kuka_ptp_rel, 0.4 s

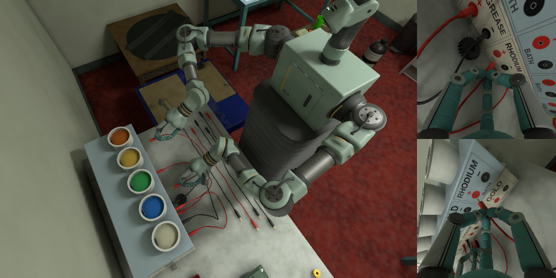R joints 80 48 -99 120 43 -84 -67, 602 -211 941, 82 1 -57, -57 -2 -82, 2, tips 0 -8 145, 9 4 146, -8 4 146. L joints 76 12 -107 99 48 -96 -47, 598 -9 854, 79 -2 -61, 61 -2 79, 2, tips 0 8 145, 9 -3 146, -9 -3 146. Torso joints 366. Base. Camera 678 296 1788, -26 -40 -88, -86 51 2

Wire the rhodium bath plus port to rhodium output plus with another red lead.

R: PTP_REL {A1 -0.05, A2 -0.04, A3 0.01, A4 -0.28, A5 -0.11, A6 0.28, A7 -0.17}
R: GRIP(0.0)
L: PTP_REL {A1 -0.08, A2 0.00, A3 -0.03, A4 -0.48, A5 -0.29, A6 0.59, A7 -0.35}
L: GRIP(0.0)
